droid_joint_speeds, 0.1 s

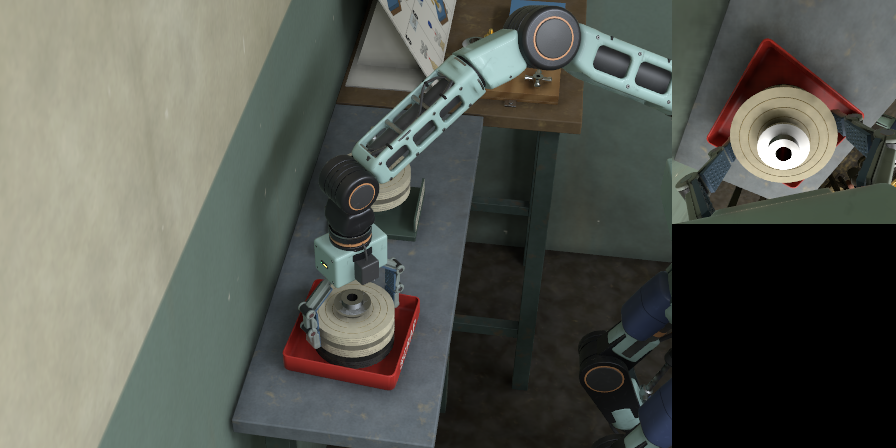R joints -1 58 33 69 -31 62 -92, 618 207 888, 0 0 -100, -79 -62 0, 138. Torso joints 362. Base. Camera 530 1445 2164, 7 -76 -65, -100 -6 -3

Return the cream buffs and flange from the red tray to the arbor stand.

[0.00, 0.00, 0.00, 0.01, 0.00, 0.00, 0.01, 0.17, 0.000, 0.000, 0.000, 0.00]
